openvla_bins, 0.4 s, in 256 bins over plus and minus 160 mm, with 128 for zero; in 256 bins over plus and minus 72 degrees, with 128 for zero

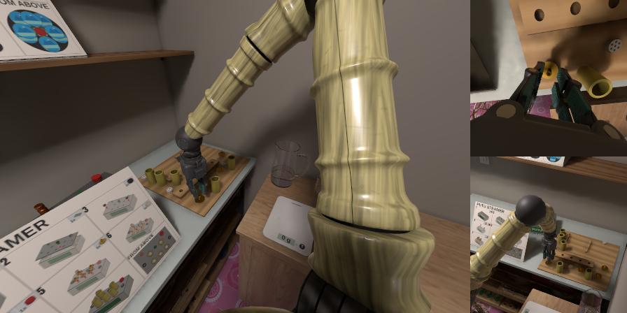R -148 133 683, 0 83 55, 80 -33 50, 26. Base. Camera 572, 0 -83 -56

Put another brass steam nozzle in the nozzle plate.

128 147 141 128 128 128 59 128 128 128
